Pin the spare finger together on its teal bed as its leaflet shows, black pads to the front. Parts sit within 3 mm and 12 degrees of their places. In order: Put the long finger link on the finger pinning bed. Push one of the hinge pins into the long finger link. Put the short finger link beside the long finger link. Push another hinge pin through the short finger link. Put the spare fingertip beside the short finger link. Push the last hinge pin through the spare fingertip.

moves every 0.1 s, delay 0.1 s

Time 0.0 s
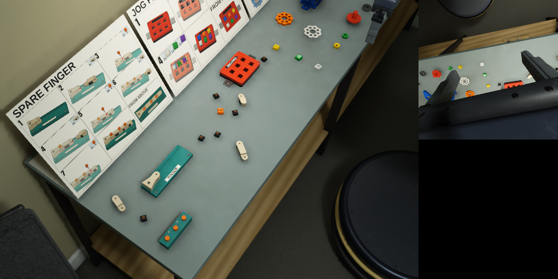C557 R605718475500600499451499413110e685638458

hold
B500502500
B501507500
R500500500 B502515500
B503522499
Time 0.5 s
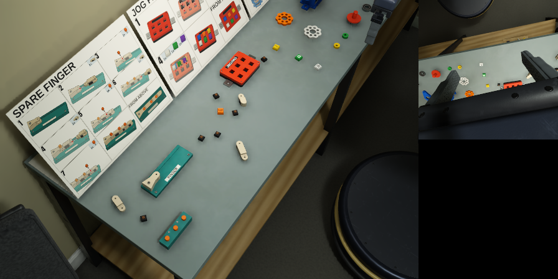C557 R604718474500600499451499413110e684638457

B504530499
B506536499
B507543499
B507548499
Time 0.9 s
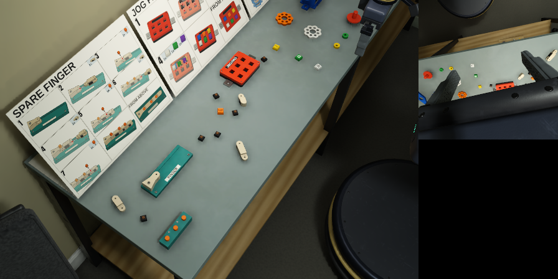C557 R596718463500600499450499413110e677638447

B507554499
B508557499
B509562499
B510565499
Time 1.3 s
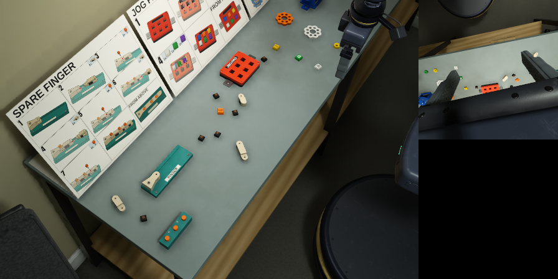C557 R581718444500600499450499413110e662638429

B510570498
B510570498
B510570498
B511572499
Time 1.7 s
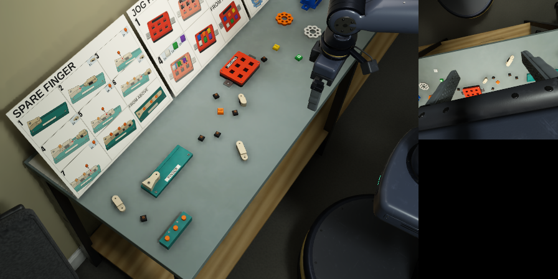C557 R562718421500600499450499414110e644638406

B510571499
B510571498
B510569498
B510565499
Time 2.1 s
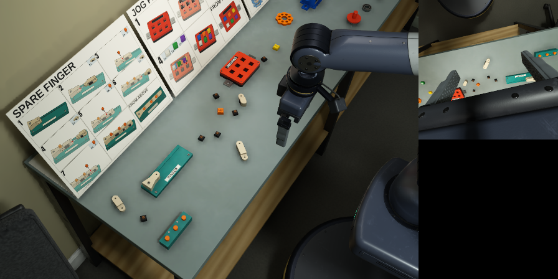C557 R543718397500600499449499414110e625638382

B509561499
B508558498
B508553499
B507546499
